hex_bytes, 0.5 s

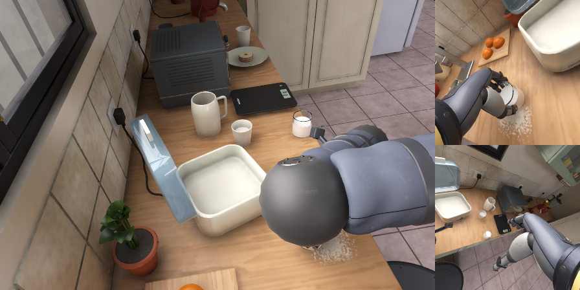R 308 158 623, 0 100 0, -79 0 62, 96, tips 15 -12 123, 21 106 124, 4 106 125, -13 107 122, -28 104 102. L 139 600 382, 0 100 0, 84 0 54, 50, tips 15 -15 124, 21 -79 125, 4 -82 125, -12 -76 122, -28 -77 109. Camera 1548, -7 66 75, 99 11 0

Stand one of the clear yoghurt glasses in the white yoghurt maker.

8008008008008008000008008008008008008008008008008008008008008008008027FF6478007FF82BA448087B47E67FF85C7E77FE8557F58008228017FF829801
